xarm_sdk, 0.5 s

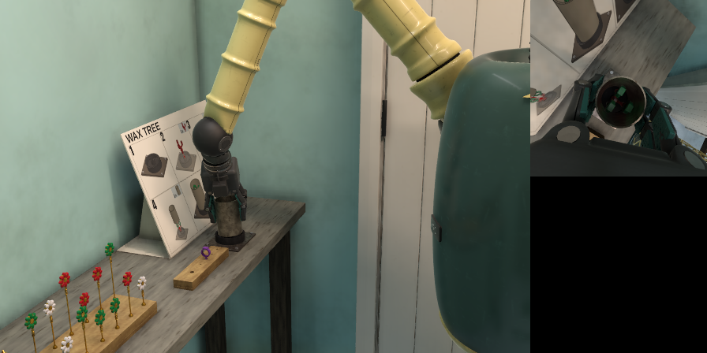R 588 -423 80, -7 -44 -89, -100 1 7, 58. Camera 461 1006 608, 2 -95 -30, -100 -2 -2
arm.set_servo_cartesian([588.0, -422.5, 80.0, 175.5, -26.4, -88.8])
arm.set_gripper_position(443)

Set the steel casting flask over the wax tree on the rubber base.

arm.set_servo_cartesian([587.4, -421.3, 73.3, 177.4, -27.0, -89.6])
arm.set_gripper_position(369)
